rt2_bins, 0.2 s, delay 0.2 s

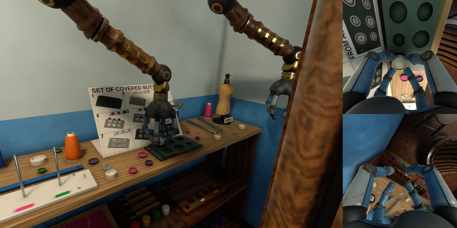R 402 -598 151, 0 0 -100, 0 100 0, 52, tips 0 -36 179, 36 0 179, 0 36 179, -36 0 179. L 575 -28 51, 0 0 -100, -59 -81 0, 42, tips 0 31 179, 31 0 179, 0 -31 179, -31 0 179. Base. Camera -100 281 392, 84 -45 -29, -46 -89 4

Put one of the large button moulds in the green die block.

0 128 128 128 128 128 128 187 128 128 128 128 128 128 128 128 128 128 128 128 128 128 128 128 128 128 219 128 128 128 128 128 128 128 128 128 128 128 128 128 128 128
